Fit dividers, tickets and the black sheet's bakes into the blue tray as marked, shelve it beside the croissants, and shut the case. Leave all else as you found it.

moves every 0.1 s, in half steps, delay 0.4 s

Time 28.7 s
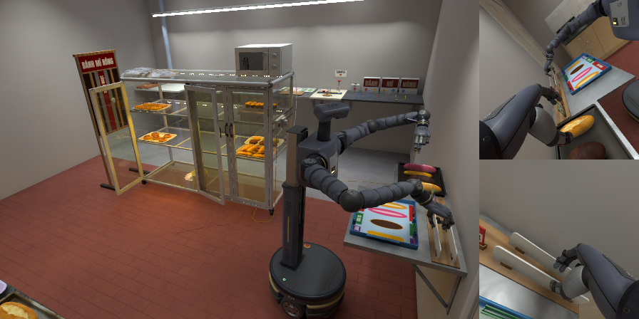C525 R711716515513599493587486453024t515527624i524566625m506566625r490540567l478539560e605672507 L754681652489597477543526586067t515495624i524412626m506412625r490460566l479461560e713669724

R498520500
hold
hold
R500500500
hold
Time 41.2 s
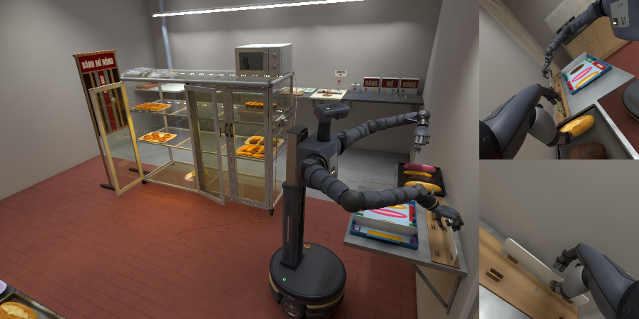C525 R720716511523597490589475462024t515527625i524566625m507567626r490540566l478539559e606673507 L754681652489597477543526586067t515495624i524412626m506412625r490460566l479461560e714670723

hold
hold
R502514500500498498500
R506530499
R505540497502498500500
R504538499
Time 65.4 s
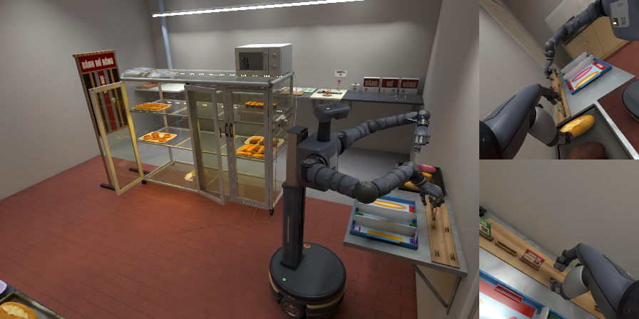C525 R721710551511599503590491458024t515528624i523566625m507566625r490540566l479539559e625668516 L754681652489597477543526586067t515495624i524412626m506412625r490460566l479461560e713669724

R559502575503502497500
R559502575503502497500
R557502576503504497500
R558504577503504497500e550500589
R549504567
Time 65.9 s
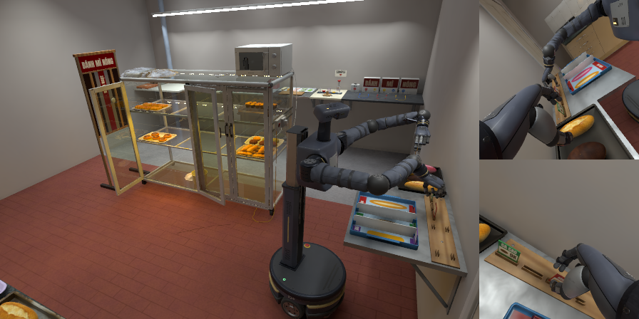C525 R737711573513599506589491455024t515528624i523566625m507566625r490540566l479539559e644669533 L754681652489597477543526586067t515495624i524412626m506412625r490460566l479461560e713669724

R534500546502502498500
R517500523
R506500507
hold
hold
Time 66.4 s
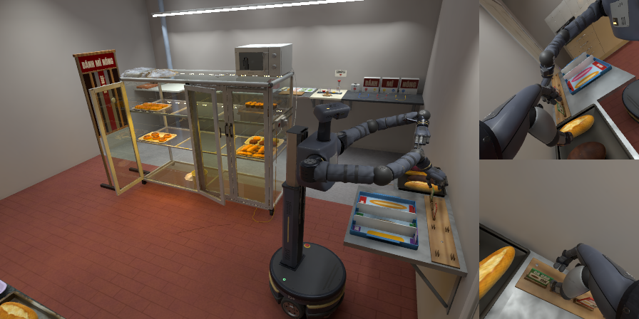C525 R753712593514599509588492452024t515528624i523566625m507566625r490540566l479539559e657670555 L754682652489597477543526586067t515495624i524412626m506412625r490460566l479461560e713669724

hold
R498516500500498500500
R498532500500496500500
R498540500
R500538500
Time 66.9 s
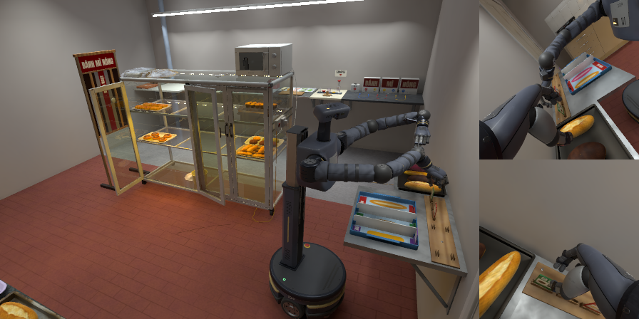C525 R755712596515598509587491452024t515528624i523566625m507566625r490540566l479539559e659670559 L754681652489597477543526586067t515495624i524412626m506412625r490460566l479461560e713669724

R500530500
R498518500
R498508500
hold
hold
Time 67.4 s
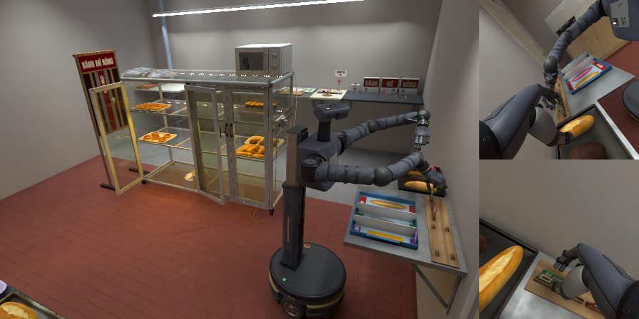C525 R755720596515598509588492453024t515528624i523566625m507566625r490540566l479539559e658675558 L754681652489597477543526586067t515495624i524412626m506412625r490460566l479461560e713669724

R500500500
hold
Rt500505500i500495500m499495500
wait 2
Rt500504500i500495500m500495500
Rt500504500i500495500
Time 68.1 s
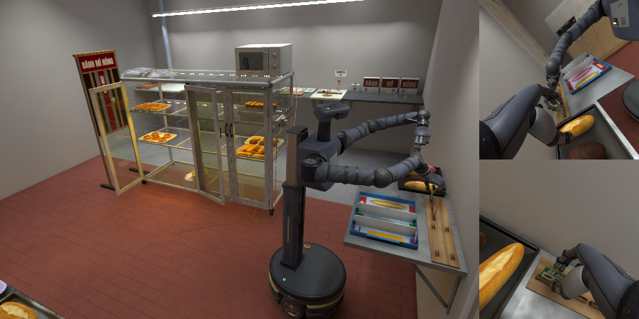C525 R755722596515598510588491453024t515528624i523566625m507566625r490540566l479539559e658676558 L754681652489597477543526586067t515495624i524412626m506412625r490460566l479461560e713669724

Ri500495500m500496500
Rt500504500i500495500m500495500
Rt500504500i500495500m500495500
Rt500504500i500495500m500495500
Rt500504500i500496500m500495500
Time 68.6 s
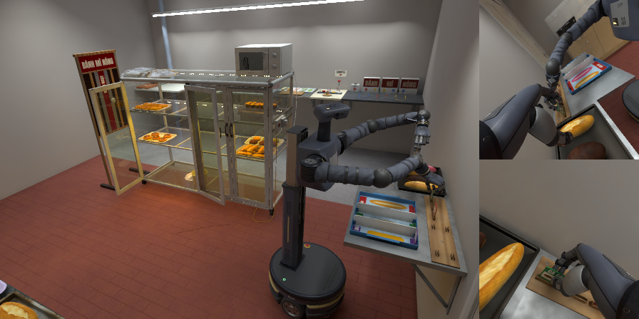C525 R755722596515598510588491453010t515534624i523559626m506559625r490540566l479539559e658676558 L754681652489597477543526586067t515495624i524412626m506412625r490460566l479461560e713669724

R500490500t500503499i500498499m500499499
R500476500t501509497i499496498m500497498r500500498l500500498
R491456504t501515494i498494497m500496496r500500497e499470496
R476440511m500495497l501500497e495458489
R459436507t501514495i498492497m499493497r500500497
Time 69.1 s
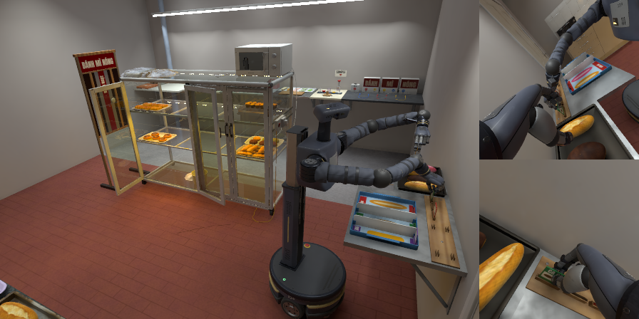C525 R755722596515598509588491453000t515538625i524553626m506553626r490540566l479539559e658676558 L754681652489597477543526586067t515495624i524412626m506412625r490460566l479461560e713669724

R445444493r500500497l501501497
R440462468500498500500
R439482437r500500497l500500498
R437496419500496502500r500500497l500500498e444498410
R436502414500496502500e438500413
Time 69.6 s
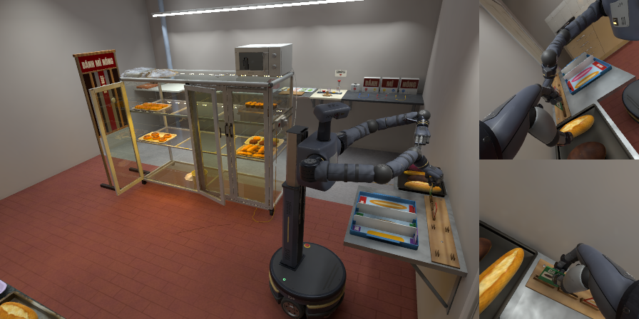C525 R751710598515598509588491453000t515540624i523553626m507554625r490540563l479539557e657669555 L754681652489597477543526586067t515495624i524412626m506412625r490460566l479461560e713669724

R435500416500496502500e431500417
R435500418t502514495r500501498l500501498
R437500417500496500500
R437502416500496500500
R437500416500496502500r499501499l500501499e415508441
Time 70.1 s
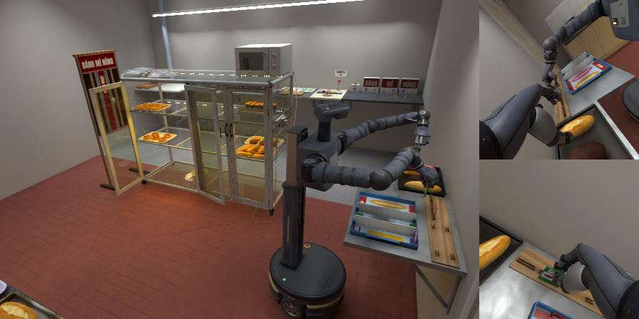C525 R734705582515598509589491455000t515539624i524552625m506553625r490540559l479540553e644666534 L754682652489597477543526586067t515495624i524412626m506412625r490460566l479461560e713669724

R437500417e415502449
R437500417500496500500e410506454
R437500417r500502499e405508459
R442504423502498500500e414508470
R451514433500498502500
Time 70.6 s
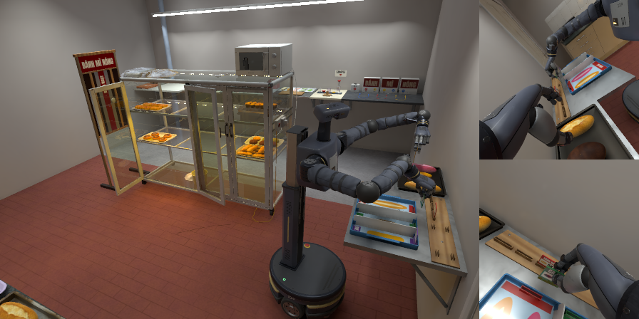C525 R717706559514598510590491458000t515539624i524552625m506553625r490541557l479541551e623669515 L754681652489597477543526586067t515495624i524412626m506412625r490460566l479461560e713669724

R466526454500498502500
R483542479
R494544493
R500534498
R502518500
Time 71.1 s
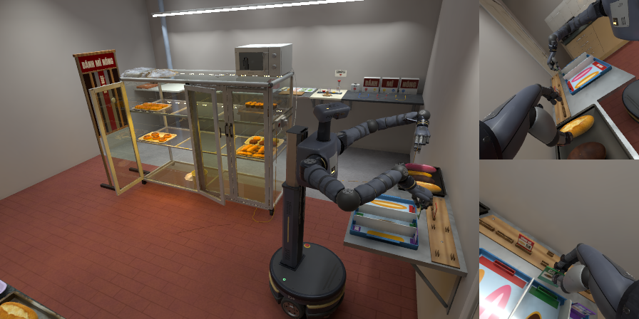C525 R701707538514598511591491460000t515539624i524552625m506553625r490543556l478542551e600671505 L754681652489597477543526586067t515495624i524412626m506412625r490460566l479461560e713669724

R500508500
hold
hold
hold
hold
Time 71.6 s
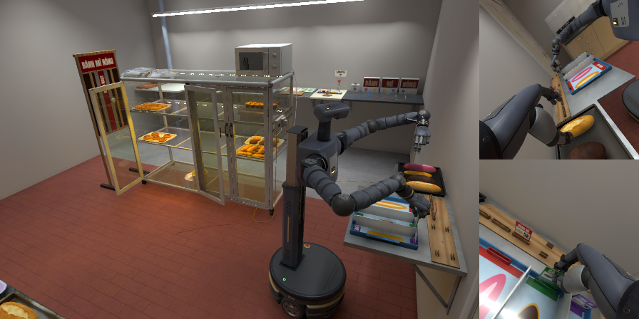C525 R699716535514598511592492461000t515539624i524552625m506553625r490543556l478542551e596675504 L754681652489597477543526586067t515495624i524412626m506412625r490460566l479461560e713669724

R500500500500502500500
R500500500500506500500
R500504500502510502500
R500506498502514502500
R500506498502514502500
R498508500
R498508500500504500500
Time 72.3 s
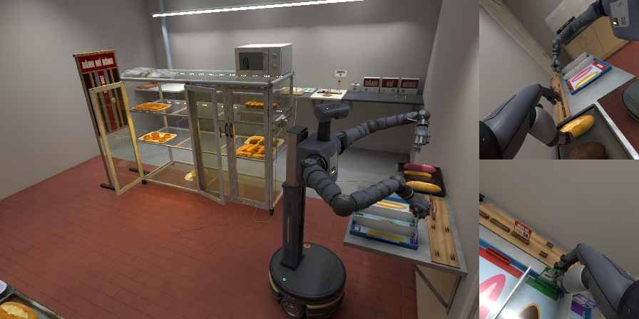C525 R699716535514598511591492460000t515539624i524552625m506553625r490543556l478542551e596676504 L754681652489597477543526586067t515495624i524412626m506412625r490460566l479461560e713669724

R498510500
R500510500
R500510500
R500510500
R500510500
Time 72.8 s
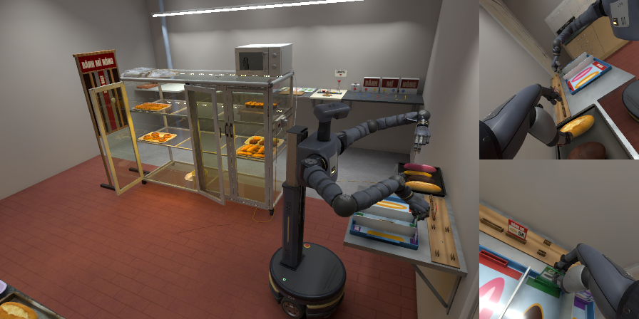C525 R698718535514598511587493451000t515539624i524552625m506553625r490543556l478542551e598676505 L754681652489597477543526586067t515495624i524412626m506412625r490460566l479461560e713669724

R500510500
R500510500
R498510500
R498510500e500496500
R500510500
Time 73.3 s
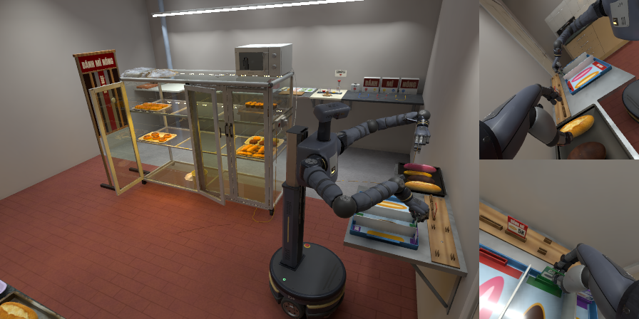C525 R699721535514598511587493451000t515539624i524552625m506553625r490543556l478542551e598678505 L754681652489597477543526586067t515495624i524412626m506412625r490460566l479461560e713669724

hold
R500502500
hold
hold
Rt501507498i499496499m500497499
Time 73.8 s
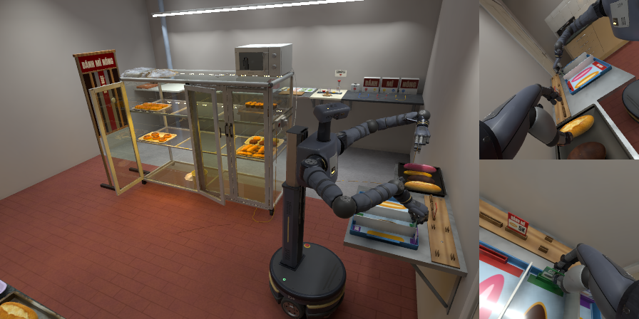C525 R698724535514598511587493451000t515539624i524552625m506553625r490543556l478542551e598678505 L754682652489597477543526586067t515495624i524412626m506412625r490460566l479461560e713669724

Rt499500500i500499500m500499500
Rt500498500i500502500m500502500
Rt500497500i500503500m500503500
Rt500497499i500506500m500504499
Rt500493500i500510500m500508500r500499502l500499501
R500500500t500491500i500511500m500510500r500497503l500498505
Rr500498506l500499504
Rt500496500m500505500r500499504l501498504
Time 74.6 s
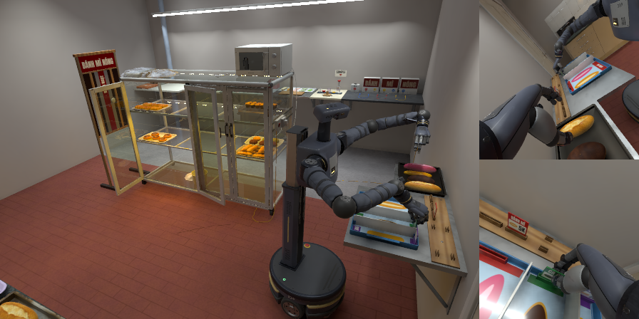C525 R698724535514598511587493451002t515537624i524554626m506555625r490543556l478542551e598678505 L754681652489597477543526586067t515495624i524412626m506412625r490460566l479461560e713669724

Rr500500503l501499504
Rr500500502l501499504
Rr500500502l500501503
R500490500r500500502l500500502
R500472500r500500502
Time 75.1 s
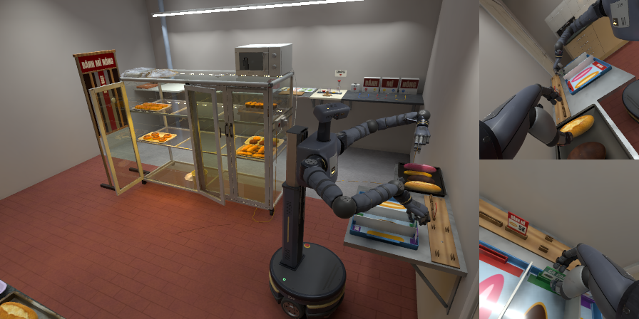C525 R698724535514598511587493451023t515528624i524566626m506565625r490541561l478540555e598678505 L754681652489597477543526586067t515495624i524412626m506412625r490460566l479461560e713669724

R503452497r500500502
R513436495r500500502
R531438501
R549462520497500503500
R566484539493498504500e582480527
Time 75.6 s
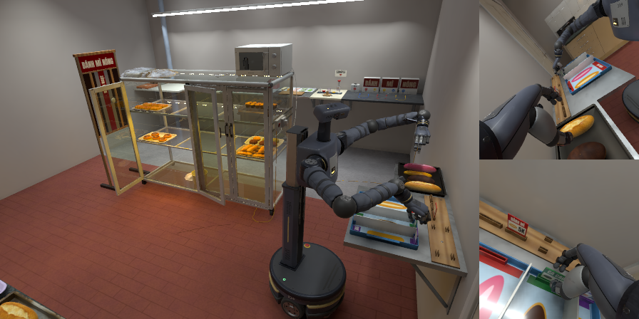C525 R699721535514598511587493451024t515527624i524566626m506566625r490540564l478539559e598677505 L754681652489597477543526586067t515495624i524412626m506412625r490460566l479461560e713669724

R575500551491498504500e590482536
R577506555489500505500
R578510557489500505500
R578508557490500502500
R576510559490498502500
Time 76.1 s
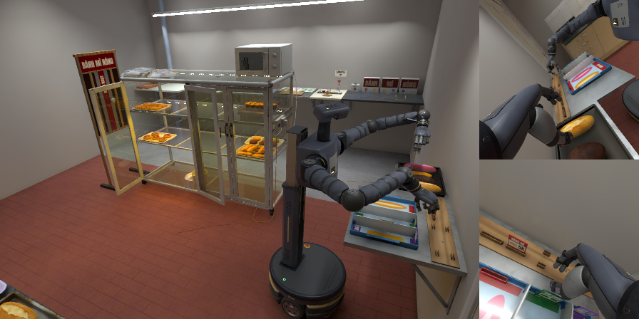C525 R709710538512599509587493451024t515527624i524566626m506566625r490540566l478539559e609671508 L754681652489597477543526586067t515495624i524412626m506412625r490460566l479461560e713669724

R564508550490498502500e570490560
R545506535492500502500
R524500517
R507500505
hold
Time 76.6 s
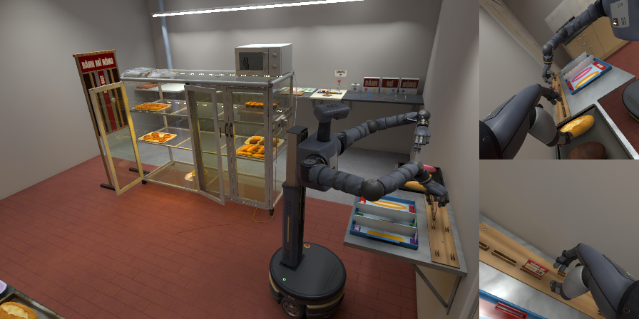C525 R730712553508600500588493453024t515527624i524566626m506566625r490540566l478539559e634670523 L754681652489597477543526586067t515495624i524412626m506412625r490460566l479461560e713669723

hold
hold
hold
R498516500500498500500
R498532500
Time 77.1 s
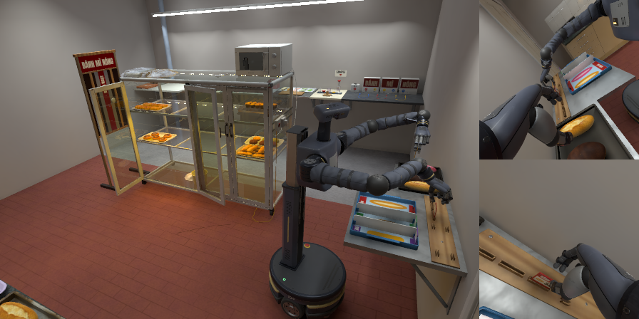C525 R736713558507600496588492453024t515527624i524566626m506566625r490540566l478539559e641668530 L754681652489597477543526586067t515495624i524412626m506412625r490460566l479461560e713669724

R498540500500498500500
R498538500
R500530500
R500520500
hold
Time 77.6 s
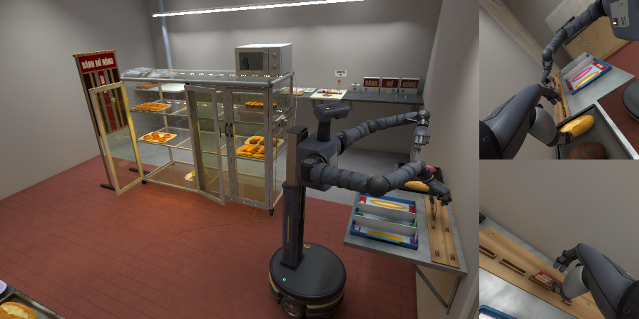C525 R736716558508600496588492454024t515527624i524566626m506566625r490540566l478539559e641670529 L754681652489597477543526586067t515495624i524412626m506412625r490460566l479461560e713669724

hold
hold
hold
hold
R498498498
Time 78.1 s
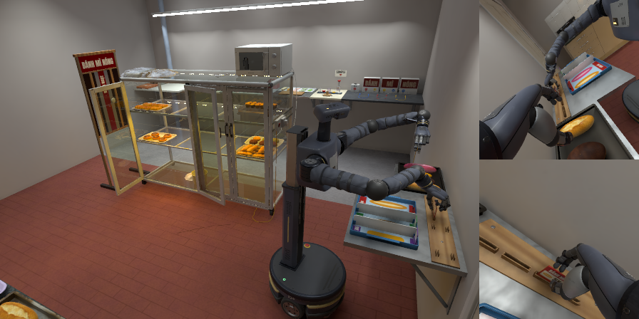C525 R736723558508600496589492454024t515527624i524566626m506566625r490540566l478539559e641674529 L754681652489597477543526586067t515495624i524412626m506412625r490460566l479461560e713669724

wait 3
Rt500505500i500494499m500496500
hold
Ri500494500m500496500
Rt500504500i500496500m500496500
Rt500504500i500496500m500496500
Ri500495500m500496500
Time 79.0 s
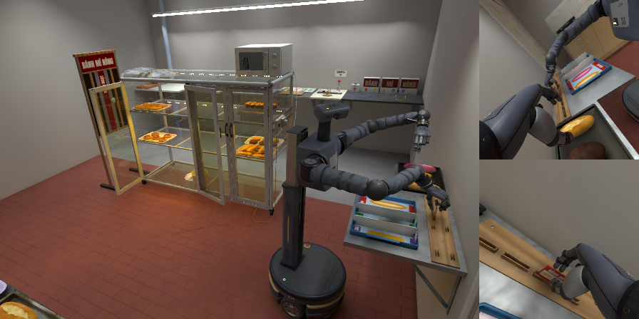C525 R736722558508600496589492454023t515528624i524565626m506566625r490540566l478539559e641674529 L754681652489597477543526586067t515495624i524412626m506412625r490460566l479461560e713669724

Rt500504500i500496500m500496500
Rt500504500i500495500m500496500
Rt500504500i500495500m501495500
Rt500504500m501495500
Rt500499500i500499500m500495500
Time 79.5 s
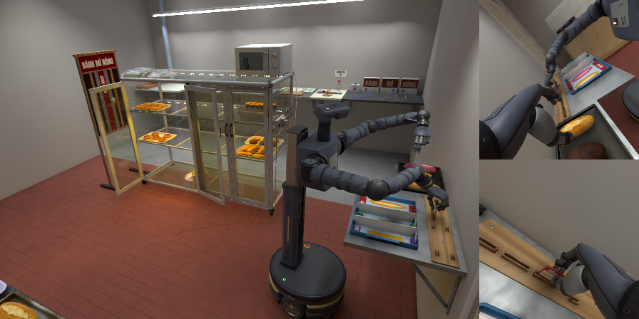C525 R736722558508600496589492454008t515535624i524557625m506559625r490540566l478539559e641674529 L754681652489597477543526586067t515495624i524412626m506412625r490460566l479461560e713669724

Rt500505498i499497499m499499499
Rt501511496i498495498m499498498r500500497l501501498
Rt502517494i498493497m500497497
R500492500t502515495m500495497r500500497l501500497
R498478500r500500497l501500497
